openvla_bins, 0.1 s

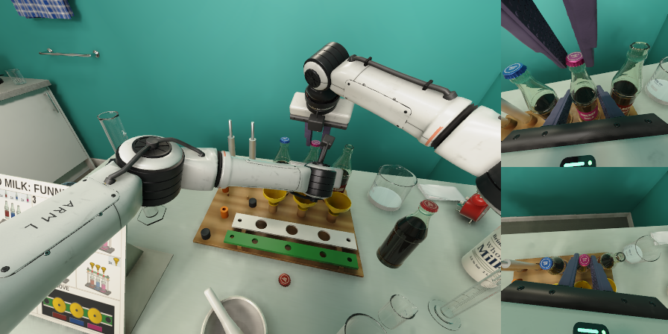R 188 -71 595, 21 40 89, 90 26 -34, 28. L 191 4 665, 22 -9 97, 96 17 -20, 59. Base. Head 12 38. Camera 529, 0 -79 -62

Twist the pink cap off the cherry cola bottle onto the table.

128 128 128 128 122 124 36 128 128 128 128 128 128 98 128 128 128 128 128
